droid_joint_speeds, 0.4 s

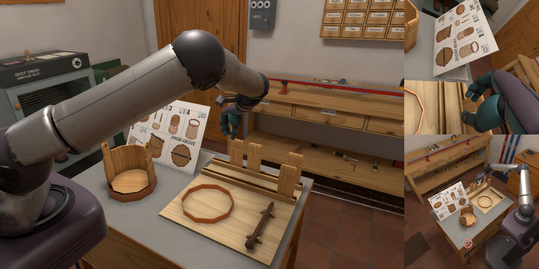R joints 42 67 47 64 -7 51 -76, 674 -92 238, 1 1 -100, 54 84 2, 24, tips 15 27 124, 23 66 125, 6 66 126, -10 40 66, -22 39 59. Torso joints 843. Base. Camera -78 -475 669, 74 49 -46, 54 -84 -3

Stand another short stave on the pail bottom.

[0.05, -0.07, -0.46, -0.07, 0.13, -0.52, 0.81, 0.75, 0.000, 0.000, 0.000, 0.000, 0.000, 0.000, 0.000, 0.000, 0.000, 0.000, 0.000, 0.000, 0.000, 0.000, 0.000, 0.000, 0.000, 0.000, 0.000]
